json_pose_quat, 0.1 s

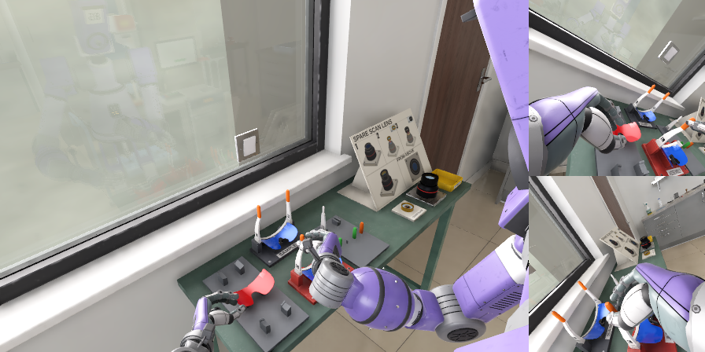R 491 -141 175, 87 -20 -45, -22 -97 0, 20, tips 16 29 124, 24 64 126, 6 64 126, -10 41 62. L 536 82 116, -17 -89 -42, -98 19 0, 16, tips 15 -31 124, 23 -62 125, 6 -62 125, -10 -40 66. Base. Camera 137 398 759, 57 -64 -51, -77 -64 -6
{"right": {"position": [0.491, -0.141, 0.175], "rotation": [0.059, 0.847, -0.096, 0.520], "gripper": 0.020, "thumb": [0.016, 0.029, 0.124], "index": [0.024, 0.064, 0.126], "middle": [0.006, 0.064, 0.126], "ring": [-0.010, 0.041, 0.062]}, "left": {"position": [0.536, 0.082, 0.116], "rotation": [0.414, 0.536, -0.651, 0.341], "gripper": 0.016, "thumb": [0.015, -0.031, 0.124], "index": [0.023, -0.062, 0.125], "middle": [0.006, -0.062, 0.125], "ring": [-0.010, -0.040, 0.066]}, "base": [0.000, 0.000, 0.000]}

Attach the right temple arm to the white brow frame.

{"right": {"position": [0.469, -0.146, 0.178], "rotation": [0.061, 0.849, -0.094, 0.517], "thumb": [0.015, 0.029, 0.124], "index": [0.023, 0.064, 0.126], "ring": [-0.010, 0.040, 0.065]}, "left": {"rotation": [0.414, 0.537, -0.652, 0.341]}}
